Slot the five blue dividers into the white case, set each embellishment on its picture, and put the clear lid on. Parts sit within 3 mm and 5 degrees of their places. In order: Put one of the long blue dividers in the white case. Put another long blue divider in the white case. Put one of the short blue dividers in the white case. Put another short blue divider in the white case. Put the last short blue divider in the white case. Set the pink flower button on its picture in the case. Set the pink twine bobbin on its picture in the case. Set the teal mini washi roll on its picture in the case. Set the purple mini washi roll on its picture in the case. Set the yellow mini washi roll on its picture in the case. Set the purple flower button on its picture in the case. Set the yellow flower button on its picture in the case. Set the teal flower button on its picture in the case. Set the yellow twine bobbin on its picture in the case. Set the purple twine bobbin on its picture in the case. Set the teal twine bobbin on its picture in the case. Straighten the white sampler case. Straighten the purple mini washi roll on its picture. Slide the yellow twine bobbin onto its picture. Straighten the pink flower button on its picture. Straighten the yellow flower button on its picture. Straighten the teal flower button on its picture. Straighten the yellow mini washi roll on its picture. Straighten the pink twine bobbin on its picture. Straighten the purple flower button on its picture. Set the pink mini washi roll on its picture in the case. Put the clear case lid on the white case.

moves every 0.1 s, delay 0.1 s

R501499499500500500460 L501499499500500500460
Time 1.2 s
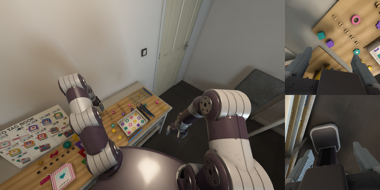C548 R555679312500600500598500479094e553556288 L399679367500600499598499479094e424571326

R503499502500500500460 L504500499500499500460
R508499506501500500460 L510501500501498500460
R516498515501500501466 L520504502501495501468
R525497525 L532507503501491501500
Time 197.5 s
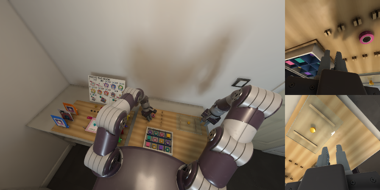C548 R613675332500600500562500421019e587562297 L514704355526593473572500569014e483595330

L500499516496483494500
L500499516496483494500
L500498517497482494500
L500498517497482494500
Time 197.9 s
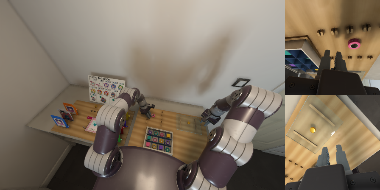C548 R613675332500600500562500421019e587562297 L514703362540588476552500586014e478598333

L500498517498483494500
L500499516498484494500
L500499514498486494500
L500498510499489496500
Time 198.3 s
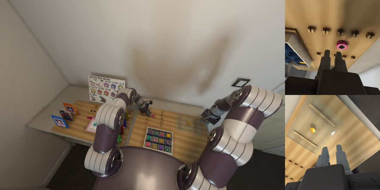C548 R613675332500600500562500421019e587562297 L514703369552584483530500595014e474601335

L499498506500493497500
L499499502
hold
hold
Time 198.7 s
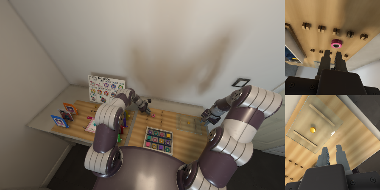C548 R613675332500600500562500421019e587562297 L515703372556582488522500598014e472602336

hold
hold
hold
L500499498
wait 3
L504503498
L511508497
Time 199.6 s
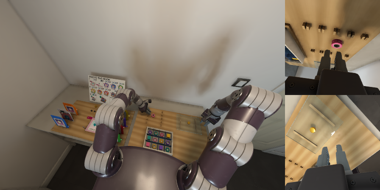C548 R613675332500600500562500421019e587562297 L515703371556582488522500598014e473602336

L521516495
L527521494
L522521494
L511516497
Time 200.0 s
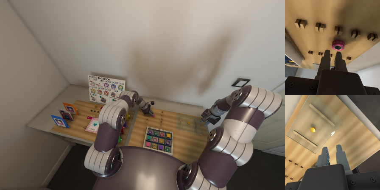C548 R613675332500600500562500421019e587562297 L524711369556582487522500598014e479610336

L503509498
hold
L499500499
hold
